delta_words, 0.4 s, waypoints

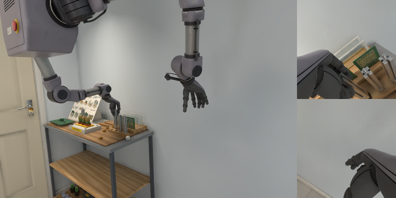R 195 173 869, 0 100 0, 65 0 76, 96, tips 15 -12 123, 26 105 124, 5 106 125, -16 106 122, -40 102 103. L -256 296 1355, 0 100 0, -66 0 -75, 14, tips 15 -32 124, 22 -61 126, 5 -61 125, -12 -42 57, -27 -39 52. Base. Camera 453, -1 14 99, 100 4 0

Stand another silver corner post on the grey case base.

R right 0 L left 60 up 19 close 14t502484495i499509497m500508497r500499499l500500499 B500500500
